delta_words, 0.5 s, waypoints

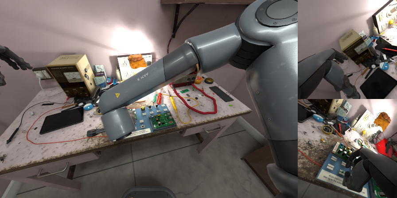R -104 424 252, 0 100 1, -8 -1 100, 2, tips 17 33 107, 25 60 109, 6 44 75, -13 40 66. L -500 182 335, 0 100 -1, 21 -1 -98, 96, tips 17 13 122, 29 -106 123, 6 -107 125, -18 -107 121. Base. Head 0 43. Camera 465, 0 68 73, 100 0 0

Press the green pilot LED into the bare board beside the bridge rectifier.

R left 3 down 4 near 1 tipaway 0 open 1t500499501i500500500m500499500r500500500 L right 1 B500500500
